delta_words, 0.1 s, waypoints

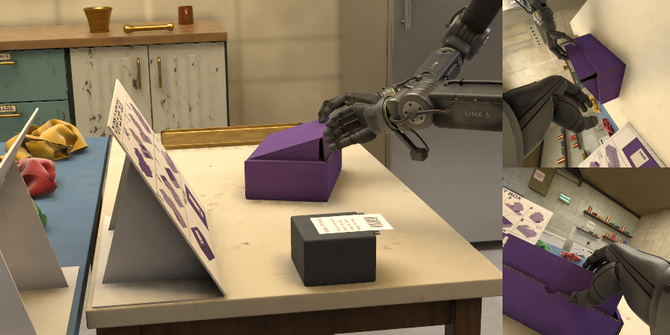R 167 382 1744, -66 70 -27, -75 -64 17, 47, tips 13 10 105, 18 68 105, 4 71 106, -10 73 102, -23 70 92. L 140 358 1487, -88 46 8, -9 0 -100, 16, tips 13 -25 104, 17 -53 105, 4 -53 105, -10 -54 102, -23 -56 92. Base. Camera 497, -1 26 97, 100 3 0

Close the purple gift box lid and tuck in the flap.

R right 9 down 9 near 2 tipnear 2 tipright 11 open 6t500495500i500504500m500503500r500504500l500504500 L right 0 open 1t500500500i500500500m500500500l500500500 B500501499
